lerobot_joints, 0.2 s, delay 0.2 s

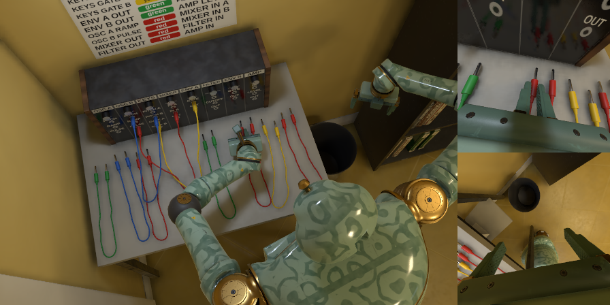R joints 108 77 -118 106 -118 86 -135, 414 -435 924, 0 -1 -100, -66 -75 1, 110. L joints 74 9 -109 78 29 -58 -72, 582 -34 821, 72 -26 -64, -32 -95 2, 12. Torso joints 337. Base. Camera 20 225 2227, 34 -12 -93, -46 -89 -6
{"right_j1.pos": 107.6, "right_j2.pos": 76.9, "right_j3.pos": -118.0, "right_j4.pos": 105.9, "right_j5.pos": -118.0, "right_j6.pos": 86.4, "right_j7.pos": -134.8, "right_grip.pos": 100, "left_j1.pos": 74.1, "left_j2.pos": 9.1, "left_j3.pos": -108.7, "left_j4.pos": 78.1, "left_j5.pos": 28.5, "left_j6.pos": -58.3, "left_j7.pos": -72.1, "left_grip.pos": 11, "t1.pos": 337.2, "forward.pos": 0.0, "left.pos": 0.0, "turn_left.pos": 0.0}

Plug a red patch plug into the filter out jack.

{"right_j1.pos": 107.5, "right_j2.pos": 76.9, "right_j3.pos": -118.0, "right_j4.pos": 105.9, "right_j5.pos": -118.0, "right_j6.pos": 86.4, "right_j7.pos": -134.8, "right_grip.pos": 100, "left_j1.pos": 76.5, "left_j2.pos": 17.6, "left_j3.pos": -106.0, "left_j4.pos": 100.1, "left_j5.pos": 33.6, "left_j6.pos": -74.7, "left_j7.pos": -67.0, "left_grip.pos": 0, "t1.pos": 337.3, "forward.pos": 0.0, "left.pos": 0.0, "turn_left.pos": 0.0}
